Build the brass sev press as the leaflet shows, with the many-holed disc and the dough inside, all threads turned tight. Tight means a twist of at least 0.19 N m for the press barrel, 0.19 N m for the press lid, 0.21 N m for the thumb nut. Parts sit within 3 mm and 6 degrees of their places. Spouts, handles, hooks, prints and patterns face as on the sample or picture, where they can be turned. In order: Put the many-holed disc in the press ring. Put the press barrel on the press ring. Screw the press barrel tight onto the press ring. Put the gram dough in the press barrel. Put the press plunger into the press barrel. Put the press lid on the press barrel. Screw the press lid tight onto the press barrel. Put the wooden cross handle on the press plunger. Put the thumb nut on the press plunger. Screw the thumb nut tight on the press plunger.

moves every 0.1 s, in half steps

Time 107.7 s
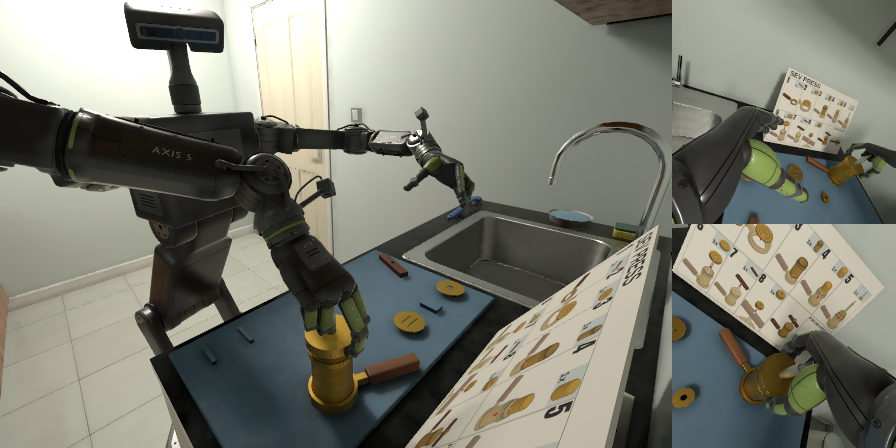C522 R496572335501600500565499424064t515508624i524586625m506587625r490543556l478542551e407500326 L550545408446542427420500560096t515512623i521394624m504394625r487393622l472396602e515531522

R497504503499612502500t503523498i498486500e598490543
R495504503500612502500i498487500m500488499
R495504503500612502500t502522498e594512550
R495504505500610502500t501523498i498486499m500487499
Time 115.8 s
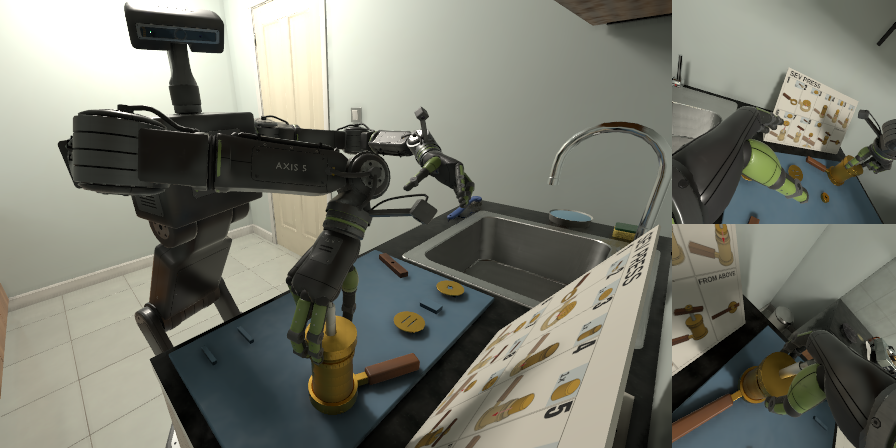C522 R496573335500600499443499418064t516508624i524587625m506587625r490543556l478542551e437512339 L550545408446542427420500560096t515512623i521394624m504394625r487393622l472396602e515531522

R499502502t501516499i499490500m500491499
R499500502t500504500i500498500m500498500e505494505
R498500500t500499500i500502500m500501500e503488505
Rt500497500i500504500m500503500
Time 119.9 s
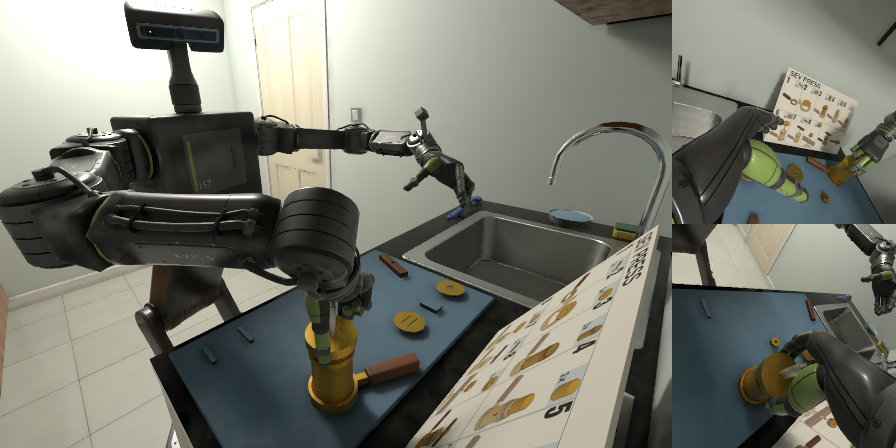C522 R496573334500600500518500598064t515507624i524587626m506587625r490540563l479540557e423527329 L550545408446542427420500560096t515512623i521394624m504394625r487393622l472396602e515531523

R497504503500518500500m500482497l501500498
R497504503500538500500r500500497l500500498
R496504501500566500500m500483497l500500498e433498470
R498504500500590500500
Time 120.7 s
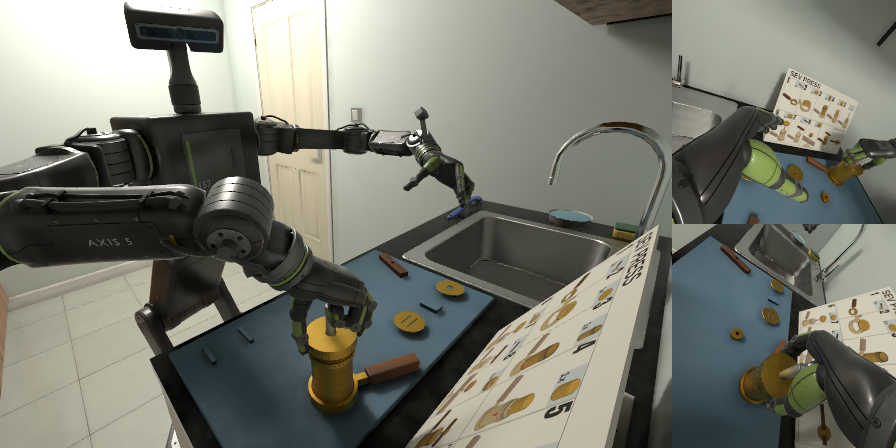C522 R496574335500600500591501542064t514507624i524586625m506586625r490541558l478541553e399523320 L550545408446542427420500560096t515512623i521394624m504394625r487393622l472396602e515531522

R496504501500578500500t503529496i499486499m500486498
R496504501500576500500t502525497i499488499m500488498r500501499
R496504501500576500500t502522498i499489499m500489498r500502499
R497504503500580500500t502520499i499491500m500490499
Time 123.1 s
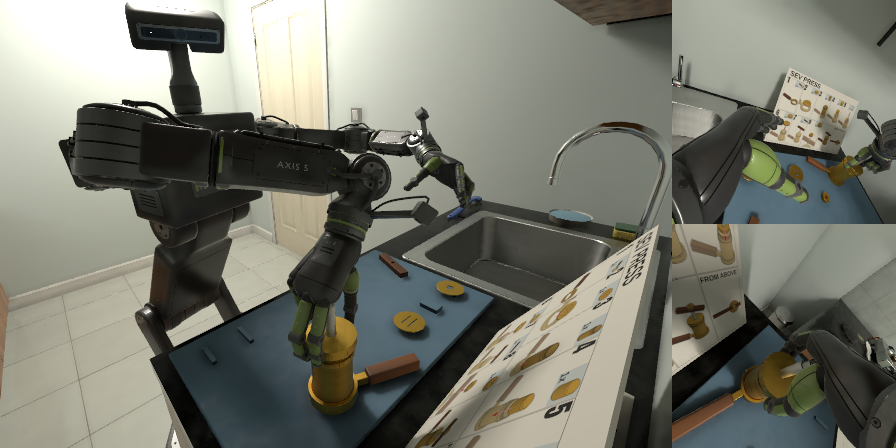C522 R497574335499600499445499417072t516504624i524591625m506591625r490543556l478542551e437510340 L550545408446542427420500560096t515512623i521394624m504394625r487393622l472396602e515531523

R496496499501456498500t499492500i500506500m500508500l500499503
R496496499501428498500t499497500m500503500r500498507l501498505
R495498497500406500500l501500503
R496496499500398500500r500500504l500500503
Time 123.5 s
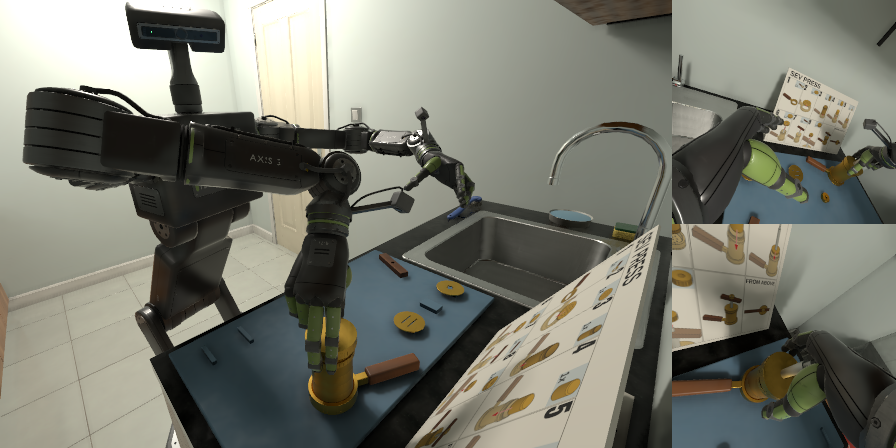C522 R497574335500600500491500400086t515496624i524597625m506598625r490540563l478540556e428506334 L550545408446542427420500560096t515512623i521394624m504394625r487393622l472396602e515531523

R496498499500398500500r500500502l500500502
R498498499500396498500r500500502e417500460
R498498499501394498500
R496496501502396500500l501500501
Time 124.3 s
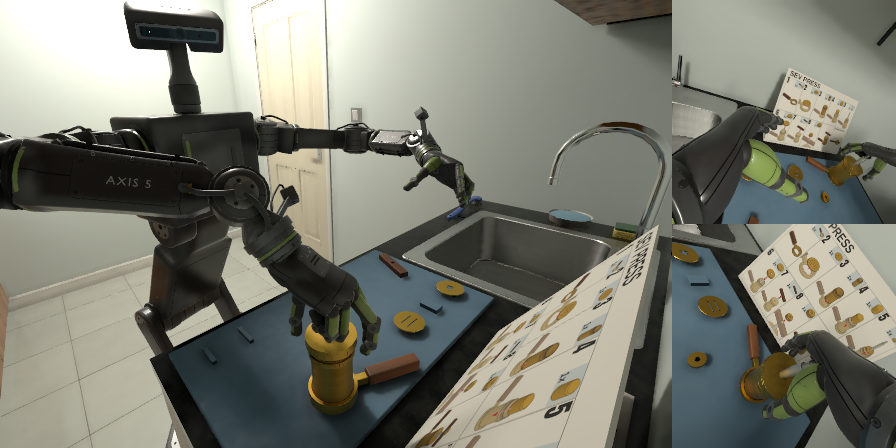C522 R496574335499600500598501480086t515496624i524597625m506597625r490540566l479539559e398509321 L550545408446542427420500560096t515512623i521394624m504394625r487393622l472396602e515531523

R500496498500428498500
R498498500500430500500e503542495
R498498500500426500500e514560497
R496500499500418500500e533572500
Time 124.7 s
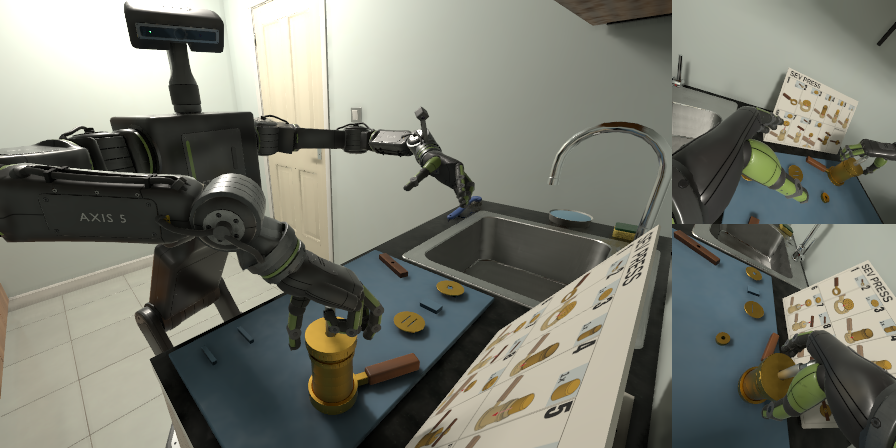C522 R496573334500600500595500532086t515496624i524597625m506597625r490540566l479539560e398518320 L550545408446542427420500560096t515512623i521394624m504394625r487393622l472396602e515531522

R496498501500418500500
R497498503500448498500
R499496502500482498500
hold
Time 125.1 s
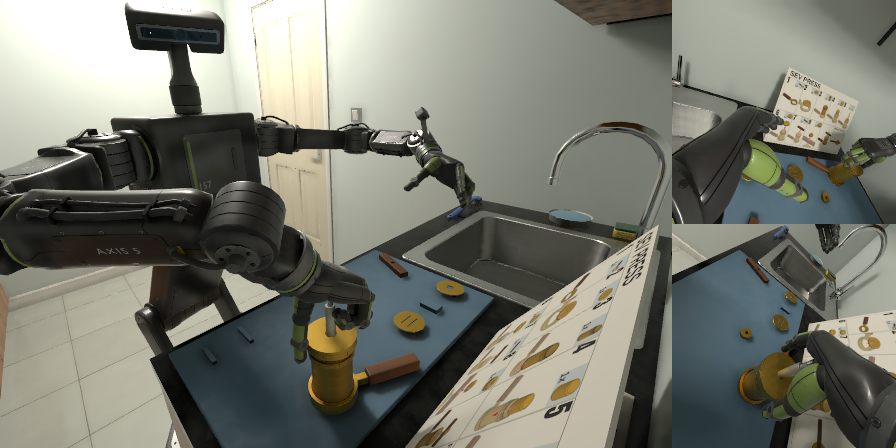C522 R496573334500600500576500565086t515496624i524597625m506597625r490540566l479539560e404525321 L550545408446542427420500560096t515512623i521394624m504394625r487393622l472396602e515531523

hold
hold
R498498500
Rt500512500i500487500m500488500
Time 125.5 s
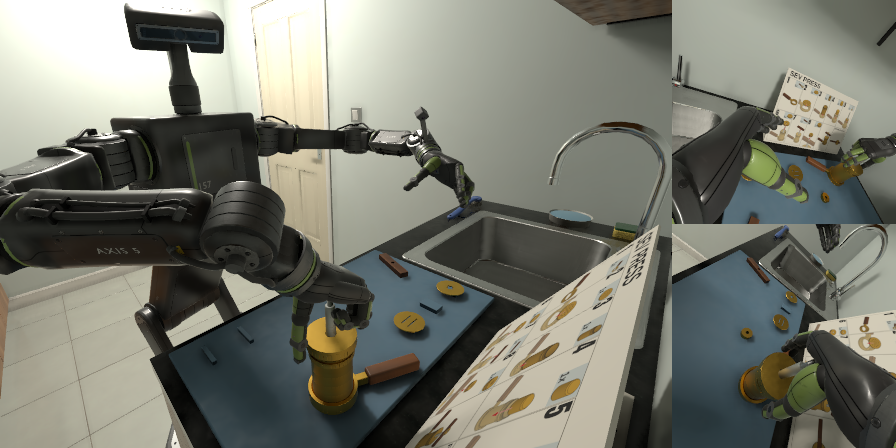C522 R496573334500600500576500565086t515496624i524597625m506597625r490540566l479539560e404525321 L550545408446542427420500560096t515512623i521394624m504394625r487393622l472396602e515531523

R499498504
Rt500511500i500488500m500488500
R499498502t500499500i500501500m500495500
Rt500507500i500496500m500497500
Rt501522499i499490500m500492499r500501498l500501498
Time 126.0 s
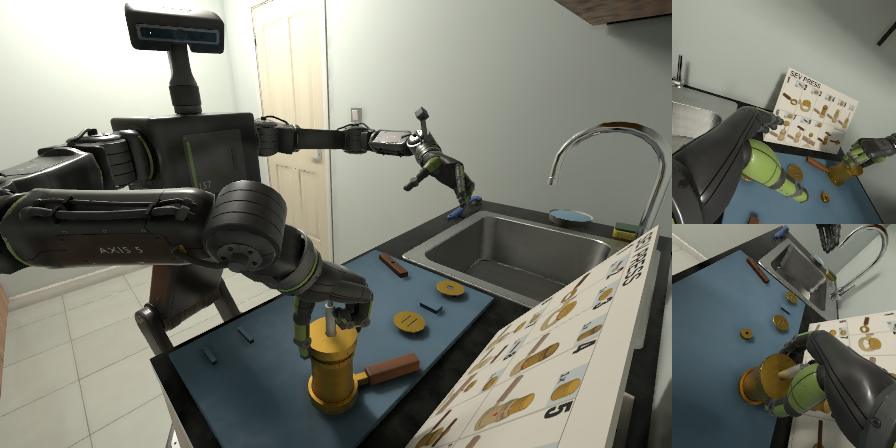C522 R496574335500600500576500565067t515504624i524586625m506586625r490540566l479539560e404525321 L550545408446542427420500560096t515512623i521394624m504394625r487393622l472396602e515531523

R496500501t502536495i499482499m500485497r500500497l501500497
R498502500t503538494i499482499m500483497
R499504502500508500500t503538493i498480498m500482496r500500497l501501497
R499504502500526500500t503538493i498480498m500482496r500500497l501500497
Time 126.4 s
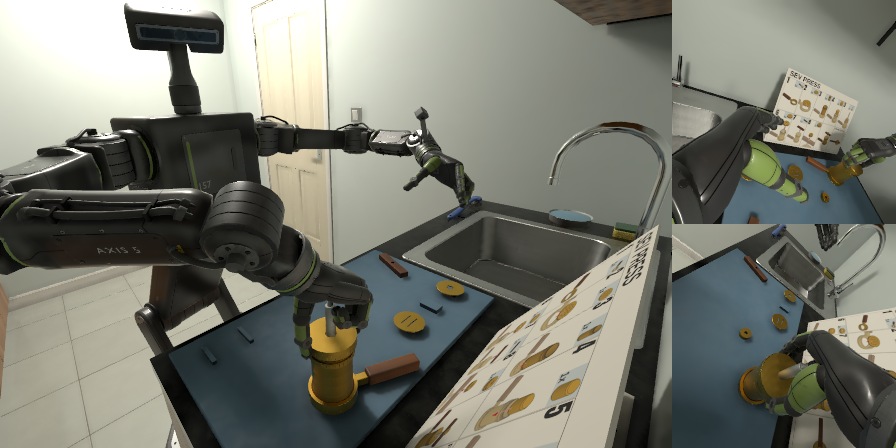C522 R496574335500600500579500561064t514507624i524585625m506585625r491540562l479540556e404525321 L550545408446542427420500560096t515512623i521394624m504394625r487393622l472396602e515531523

R499504502500548500500
R499504502500564500500r499500497l500500498e470476495
R498504500500574500500
R499504502500578500500r500501497l500501498
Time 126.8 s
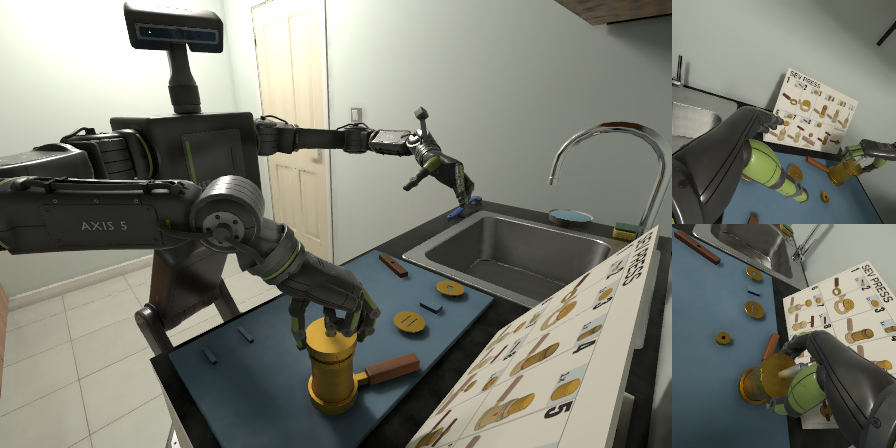C522 R496574335500600500598500518063t514507625i524585625m506585625r490540559l479540553e397520320 L550545408446542427420500560096t515512623i521394624m504394625r487393622l472396602e515531522

R499504502500578500500e496472501
R497504503500576500500
R497506503500580502500t505538493r499501499l500501499
R499506502500586502500e541488509
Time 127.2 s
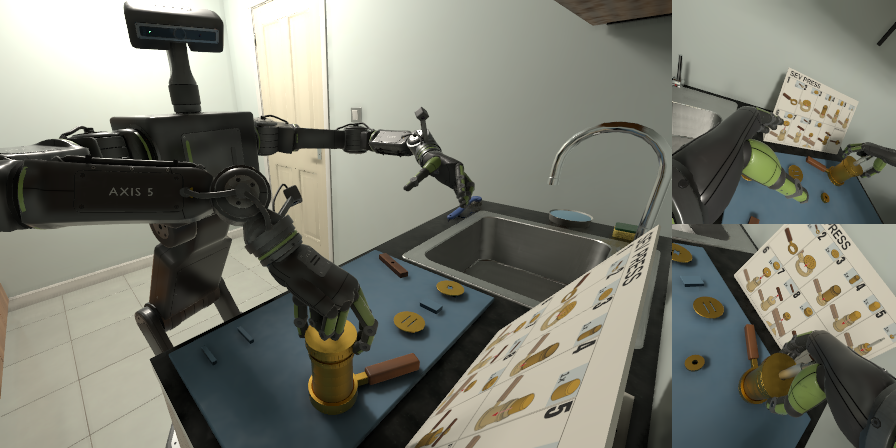C522 R496574335500600500592500462063t514507625i524585625m506586625r490541557l479541552e398516320 L550545408446542427420500560096t515512623i521394624m504394625r487393622l472396602e515531522

R499508502500594500500
R497510503498602500500t506538493r500501499l500501499
R497512503499606502500e591496530
R499512504500606502500e595498537
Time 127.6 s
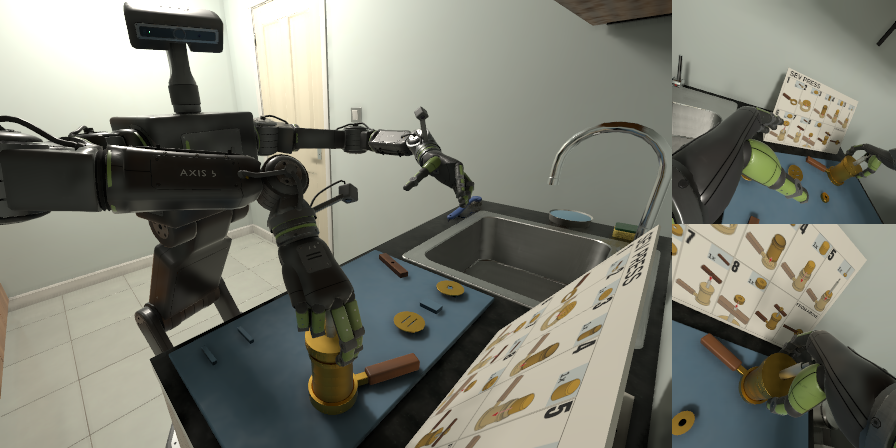C522 R496574335501600500543499410063t512507624i525585625m507586625r490542556l478542551e413514324 L550545408446542427420500560096t515512623i521394624m504394625r487393622l472396602e515531522

R497512503500606502500e592506542
R497512503500608502500t510536494i497481498m499482497r500501500e587516545
R495510503500582502500t514535494i497482498
R494510501500542502500t515534495
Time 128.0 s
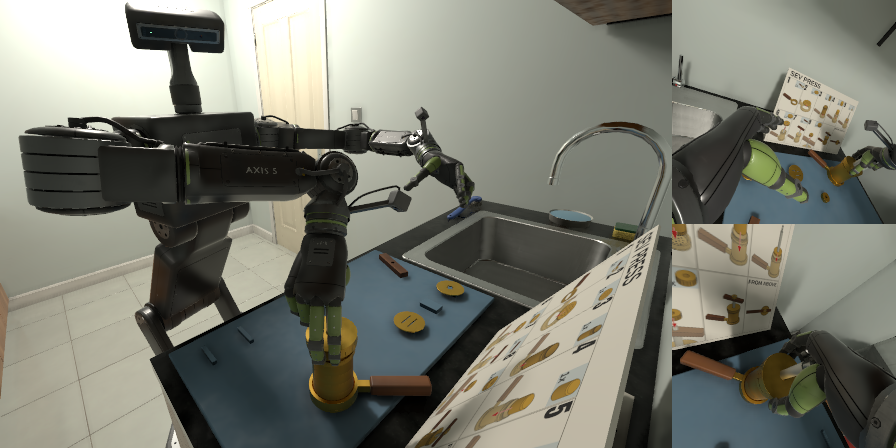C522 R497574335501600500482500402063t510507624i525585625m507586625r490543556l478542551e428515332 L550545408446542427420500560096t515512623i521394624m504394625r487393622l472396602e515531522

Rm499483497
R495510497500504502500i497483498
Rt514534494
Rt513538493i496481498m499482497
hold
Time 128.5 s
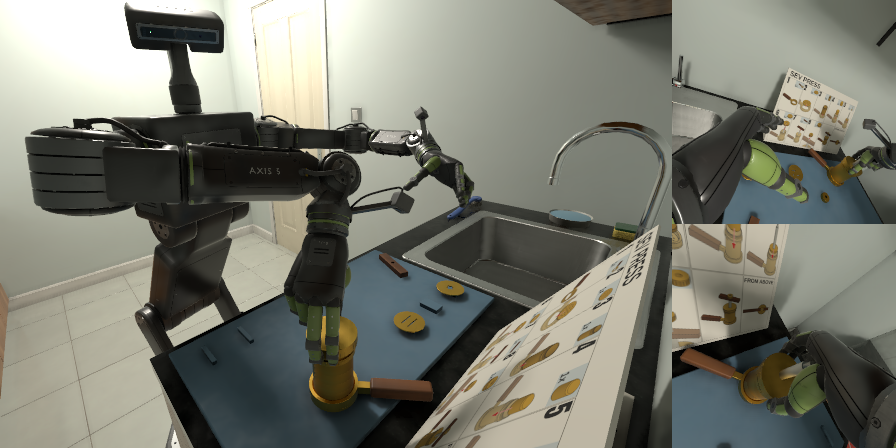C522 R497574335500600500480500402063t512507624i525585625m506585625r490543556l478542551e429515333 L550545408446542427420500560096t515512623i521394624m504394625r487393622l472396602e515531522

Rt511532496i497485499m499486498
Rt504512500i499494500m500494500
Rt500499500i501501500m500501500
Rt500497500i501503500m500503500
Rt500496500i500505500m500505500
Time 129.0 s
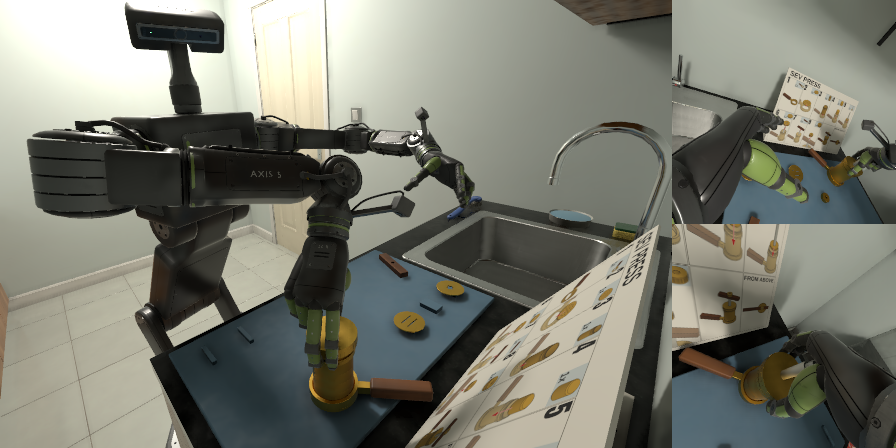C522 R496576335500600500479500402069t512503624i525587625m506587625r490543556l478542551e430516333 L550545408446542427420500560096t515512623i521394624m504394625r487393622l472396602e515531522

Rt502490500i499513500m500513500r500498504l500499501
R496496501t503490500i499511500m500510500r500499504l501498505
Rt503494500i499507500r500497504l500498504
Rt502500500r500499505l501498504
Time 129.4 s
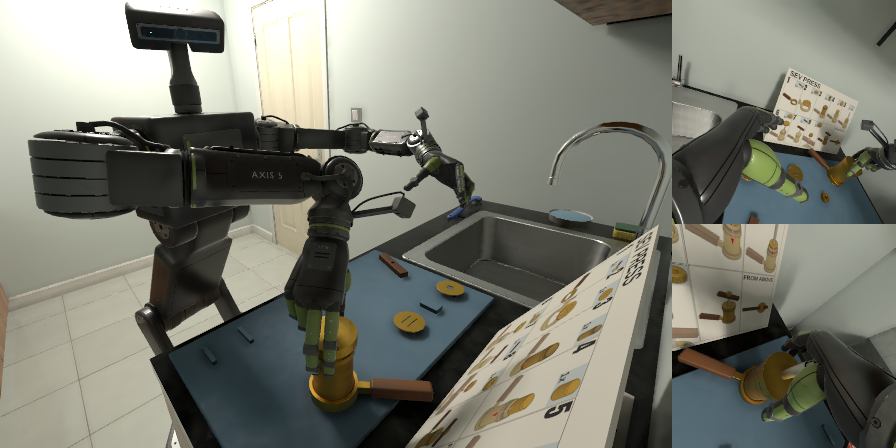C522 R496576335500600500479500402090t514494624i524598625m506598625r490541561l478540555e430516333 L550545408446542427420500560096t515512623i521394624m504394625r487393622l472396602e515531523

Rr500499505l500499504
hold
Rl500500503
R498496500r500500502
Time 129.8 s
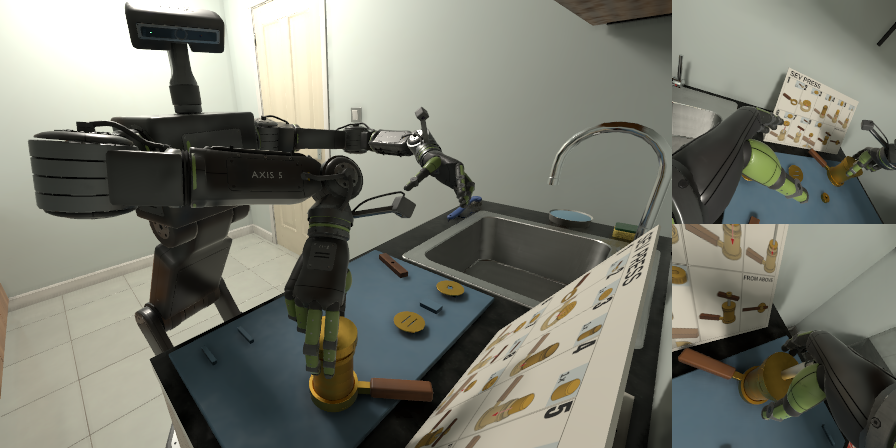C522 R496576335500600500479500402088t515495624i524598625m506598625r490540565l478539559e430516333 L550545408446542427420500560096t515512623i521394624m504394625r487393622l472396602e515531523

R496476501500498500500
R496450501500492500500e494464501
R498422500500476498500e479440497
R499404502500456498500e465436492
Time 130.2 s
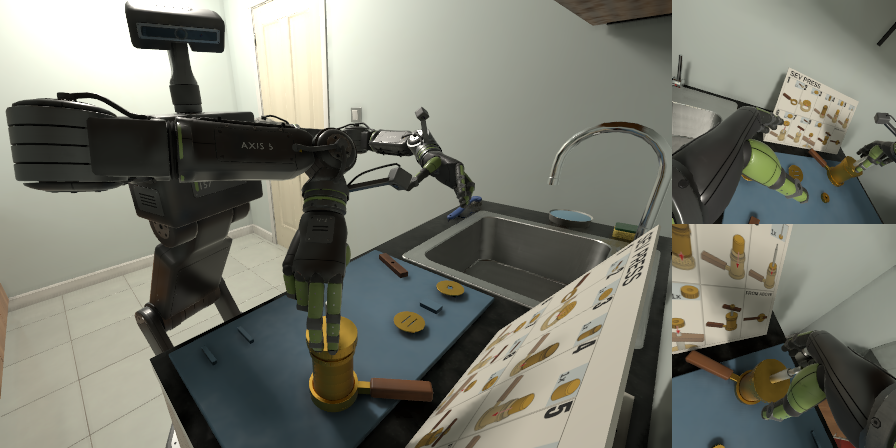C522 R497563335500600499491499400088t515495624i524598625m506598625r490540566l479539559e428509333 L550545408446542427420500560096t515512623i521394624m504394625r487393622l472396602e515531523

R505412519500448500500e470452495
R514438544500446500500e486470501
R529482569500444500500e508490508
R537516586500444500500e523508511
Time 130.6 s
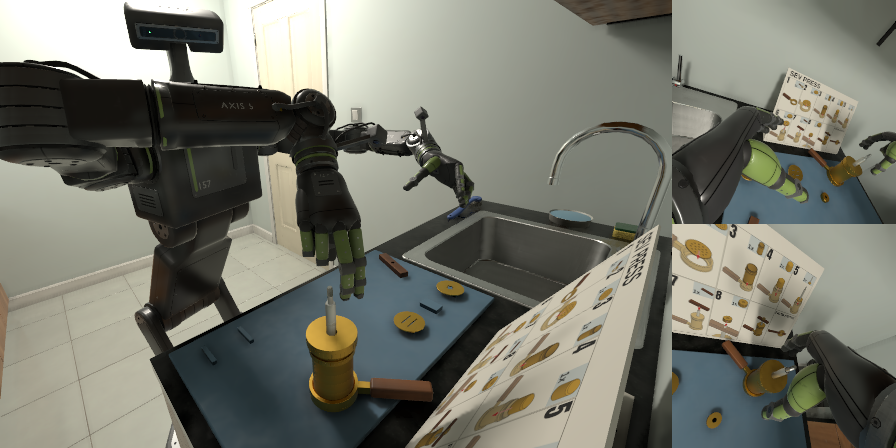C522 R501554346500600499532499405088t515495624i524598625m506598625r490540566l479539559e424501333 L550545408446542427420500560096t515512623i521394624m504394625r487393622l472396602e515531523

R538536592502446500500e532516515
R538540592502446500500e534528515
R536538592500446500500
R536538592500446500500
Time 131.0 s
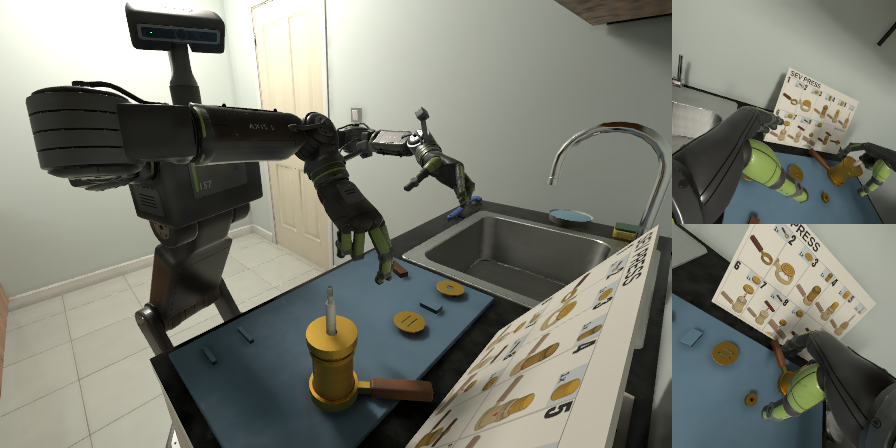C522 R510563367499600499567500425088t515495624i524598625m506598625r490540566l479539559e431506336 L550545408446542427420500560096t515512623i521394624m504394625r487393622l472396602e515531523

R536538592501446498500
R536540592501446498500
R536540592502446500500e540526530
R538540590500446500500e538522532
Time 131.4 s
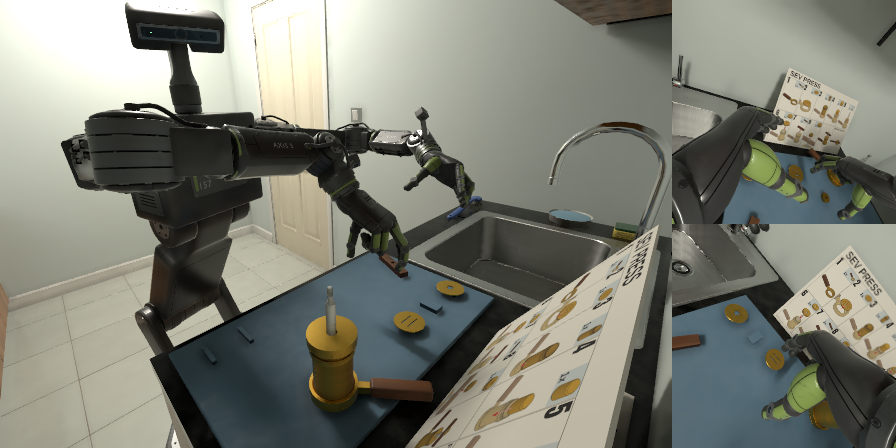C522 R517571384499600500589500454088t515495624i524598625m506598625r490540566l479539559e439512342 L550545408446542427420500560096t515512623i521394624m504394625r487393622l472396602e515531523

R537538588500448498500e539526536
R538538590501448498500e537532536
R536540592502446500500e539532542
R536540590502446500500
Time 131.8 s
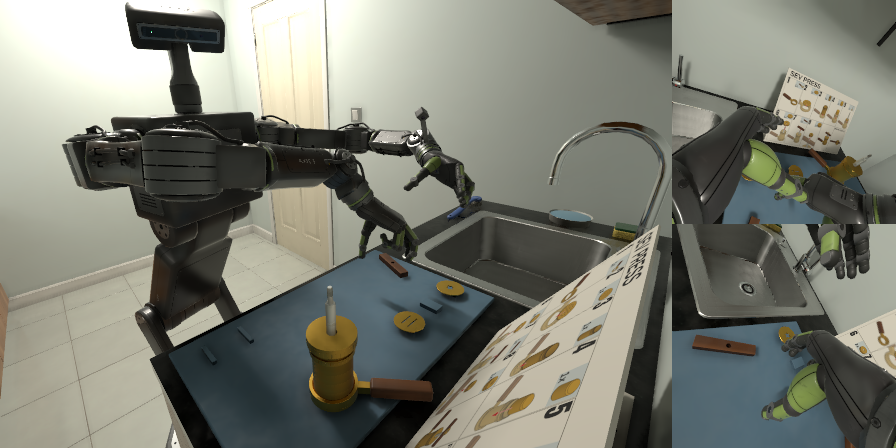C522 R526581407499600499600501497088t515495624i524598625m506598625r490540566l479539559e448517350 L550545408446542427420500560096t515512623i521394624m504394625r487393622l472396602e515531523

R538540590502446500500
R537538588502446500500
R530532573500456498500
R521522553500470498500e520544542
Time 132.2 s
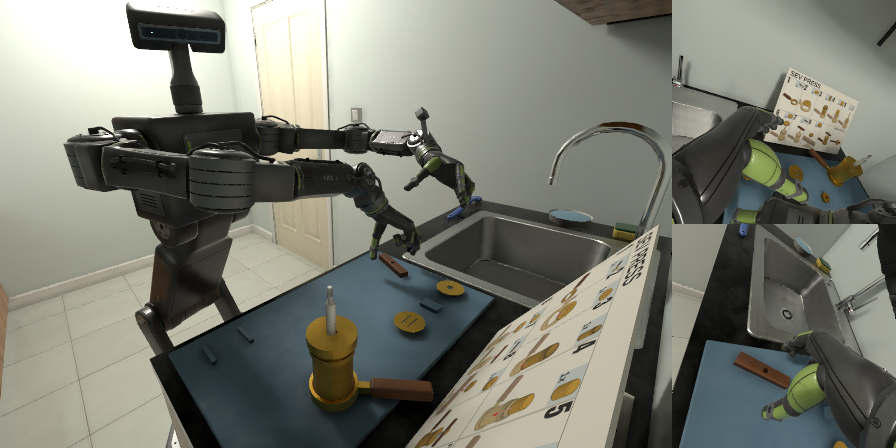C522 R533588425500600499595501532088t515495624i524598625m506598625r490540566l479539559e455525362 L550545408446542427420500560096t515512623i521394624m504394625r487393622l472396602e515531522

R510510526501484498500
R501504506502494500500
R497498497
hold
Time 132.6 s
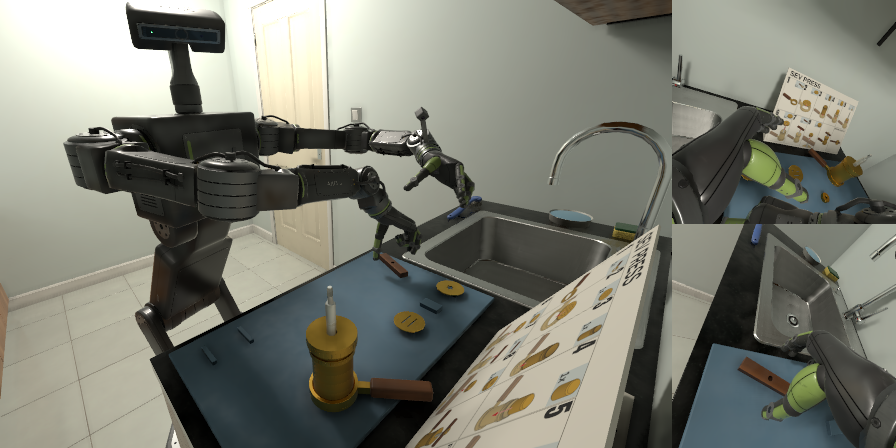C522 R534589427500600500593500537088t515495624i524598625m506598625r490540566l479539559e456529364 L550545408446542427420500560096t515512623i521394624m504394625r487393622l472396602e515531522

hold
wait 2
R496496499
hold
hold
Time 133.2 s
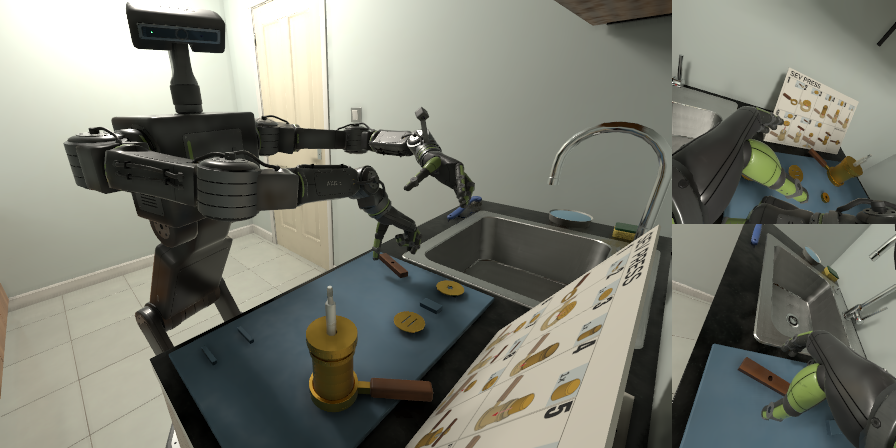C522 R534589427500600500593500537088t515495624i524598625m506598625r490540566l479539559e456529364 L550545408446542427420500560096t515512623i521394624m504394625r487393622l472396602e515531522

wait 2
Li501500500r500507501l500501501
Li502500500m501500500r500533498l502518507
Lm502500500r502562474l505549500
Li502500500r502556453l507563474
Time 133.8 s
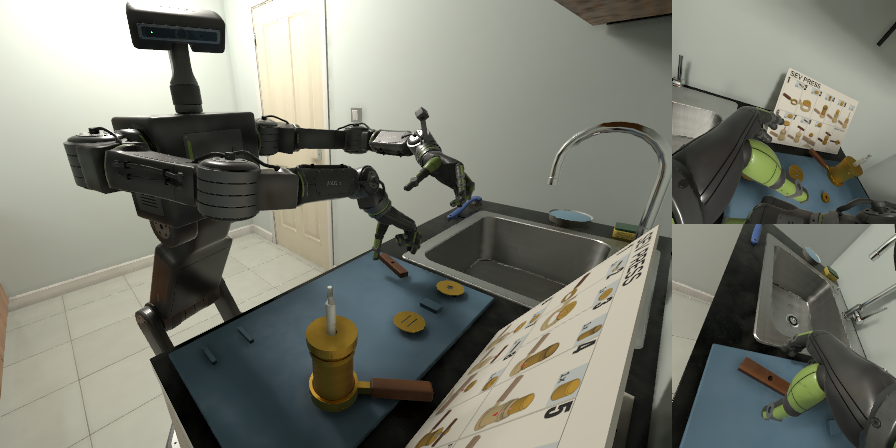C522 R534589427500600500593500537088t515495624i524598625m506598625r490540566l479539559e456529364 L550545408446542427420500560096t515512623i522395624m504394625r487414622l473405607e515531522

Lr503533451l505545455
Lr502508471l503518458
hold
Ll501500496
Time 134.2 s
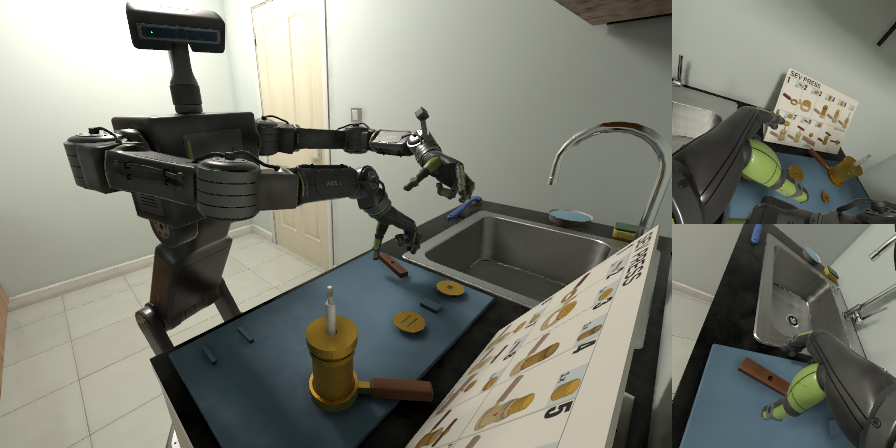C522 R534589427500600500593500537088t515495624i524598625m506598625r490540566l479539559e456529364 L550545408446542427420500560096t515512623i524395624m506394625r490460571l478461563e515531522

R496504499t500511500i500490500m500489500 Lr500499496l501500497
R496516501t500512500i500488500m500488500e497530503
R496528501t500512500i500489500m500488500e497546507 Lr500500498l500500498
R496532501t500511500i500489500m500488500e496552509 Lr500500499l500500499
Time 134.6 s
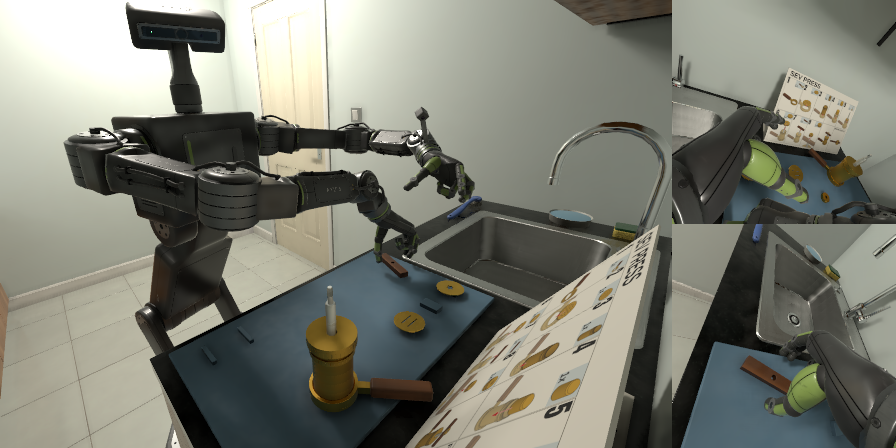C522 R534593427500600500593500537065t515507624i524587626m506587625r490540566l479539559e456534364 L550545408446542427420500560096t515512623i524395624m506394625r490460567l479461560e515531522

R496528501t500512500i500488500m500489500e496542509 Lr500500499
R498520500t500504500i500499500m500499500r500500499e498526509
R498512499t501514498i499494499m500494499r500500498l500500498
Rt500502500i500497500m500497500r499500500l501500500
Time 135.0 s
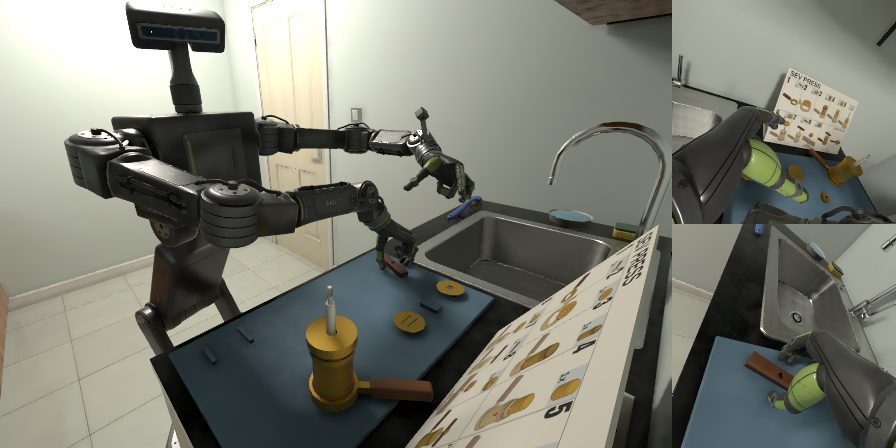C522 R534597427500600500593500537047t515516624i524578625m506579625r490540566l479539559e455540365 L550545408446542427420500560096t515512623i524395624m506394625r490460566l479461560e515531522

Rm500498500
Rt500512498i499489499m500493499r500500499l500500499
Rt502525493i499484497m500487496r500500497l500500497
R496502499t501520495i499486497m500489497l501500497 Lt500490501i500514501m500511500
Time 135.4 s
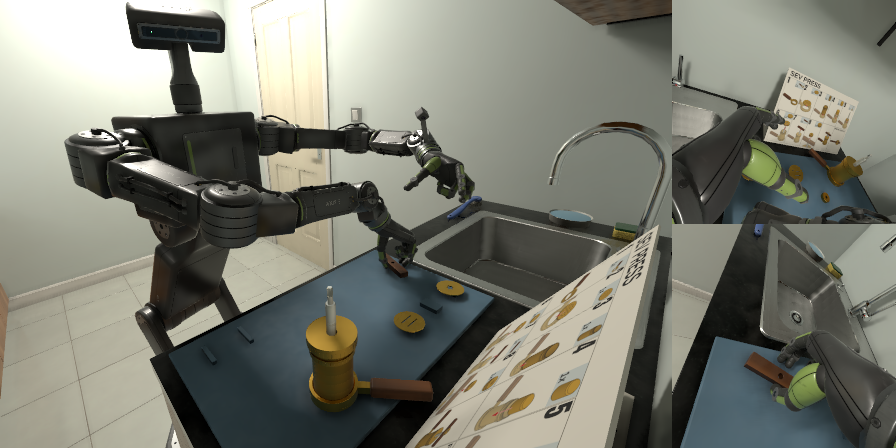C522 R535597427500600500593500537025t516530622i523571625m506570624r490540564l479539558e455540365 L550545408446542427420500560096t515512623i524395624m506394625r490460566l479461560e515531522

R496498501t501511497i499490498m500492498r500500497l501501497 Lt500488501i500515501m500512500
Rt500501501i500494500m500497501r500500497 Lt500487501i500513500m500512500
R498496500t500502500m500497500l500500498 Lt500488500i500511500m500512500
Rt500505499i500494499m500496500r500500497l500500498 Lt500487500i500512500m500512500
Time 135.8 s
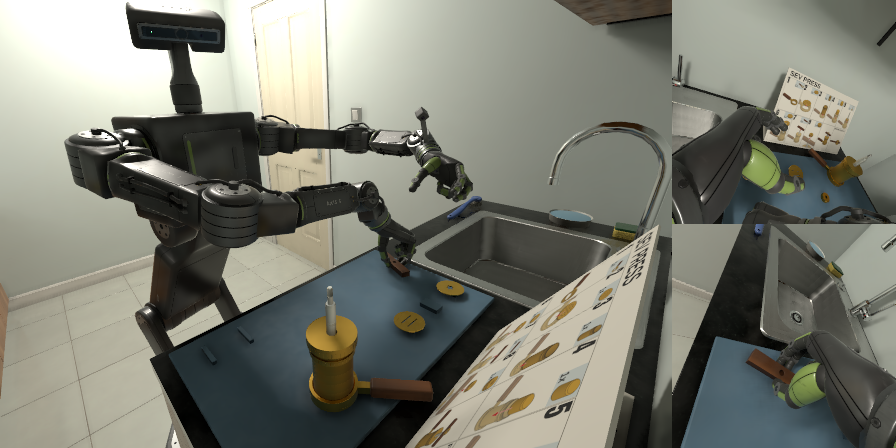C522 R535597427500600500593500537019t516532622i524566625m506566624r490540561l479540555e455540366 L550545408446542427420500560073t515498624i524411625m506408625r490460566l479461560e515531522

Rt500508498i499494499m500496499l500500498 Lt500488500i500512500m500512500
Rt500509498r500501497l500501498 Lt500489500i500504500m500511500
Rm499496499l500501498 Lt500496500i500504500m500505500
Rr500501498 Lt500497500m500504500
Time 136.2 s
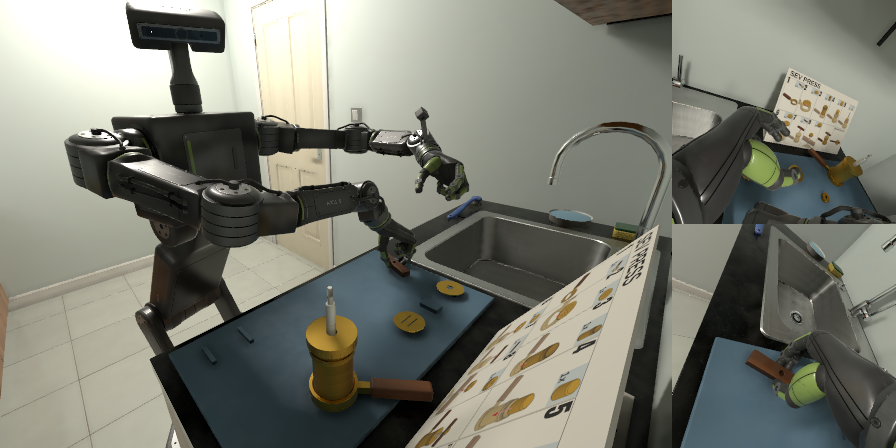C522 R535597427500600500593500537018t516533623i523565625m506566624r490541558l478540552e455540366 L550545408446542427420500560048t515485624i524421626m506422625r490460566l479461560e515531522

Rt501510497i500494499m500495499r500501499l500501499 Lt500501500i500501500m500501500
Rm500495499r500501499l500501499 Lt500495499i500503499m500504499r500500499l500499499
Lt500499500i500501500m500501500l500499500
R496496499 Lt500493499i500504499m500503499r500500499l500500499
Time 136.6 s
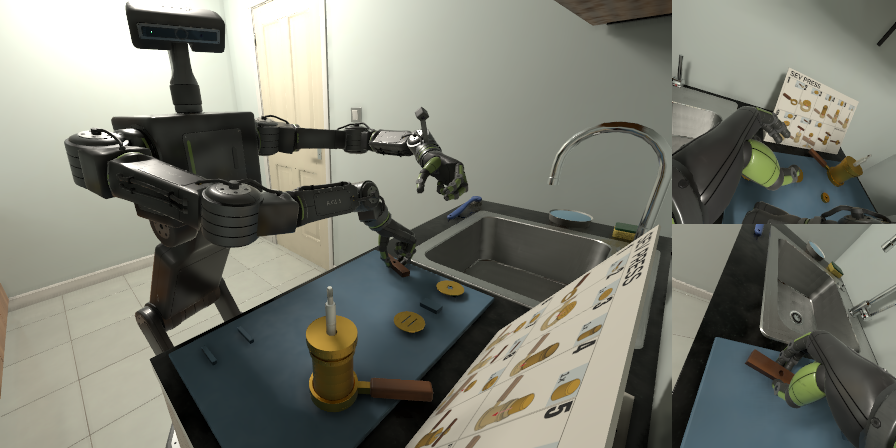C522 R535597427500600500593500537018t516532623i524565625m506565624r490542557l478542551e455540366 L550545408446542427420500560043t515482624i524425625m506425625r490460566l479461559e515531522

R496492499i499493498r500501499 Lt500500501i500499500m501499500r500500501l500500501
R496480499 Lt500501500r500500501
R495464497
R489448480500502500500
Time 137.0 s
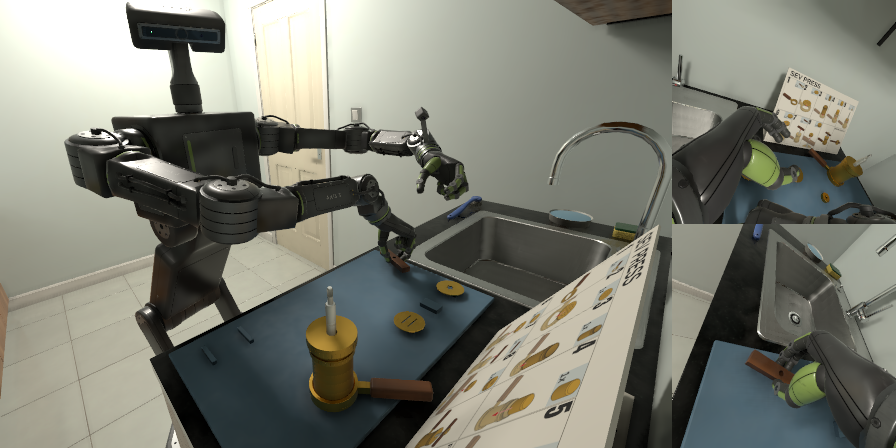C522 R534594427500600500593500537018t516532623i524565625m506565625r490542556l478542551e455538365 L550545408446542427420500560043t515482624i524424625m507424625r490460566l479461560e515531522

R478432452500508500500
R467430428500514500500
R460438415500516500500e459462430
R456446410500518500500 L487502487498500500500
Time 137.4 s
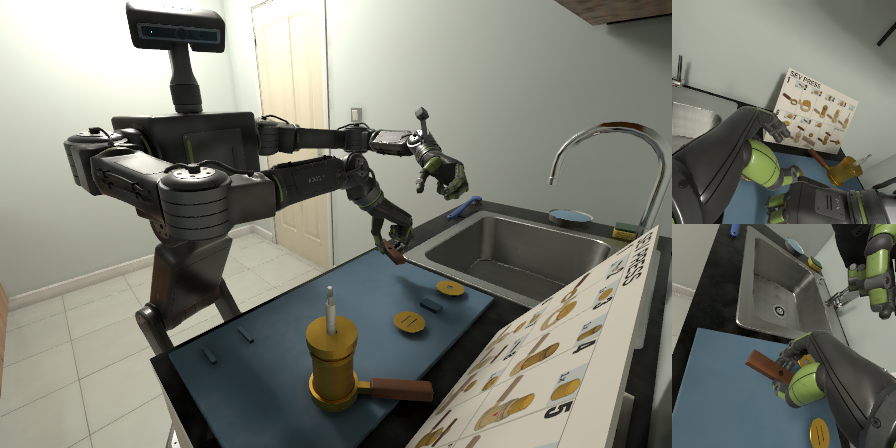C522 R528579411500600500596500527017t516532623i524565625m506565625r490542556l478542551e449531352 L550545408446542427420500560044t515483624i524424625m507424625r490460566l479461560e515531522

R456448408500518500500 L469512462495500503500
R458450409500516500500 L453522441493500506500
R460450407500516500500 L447526432493500506500
R458452407500518502500e445472451 L447524432491500506500
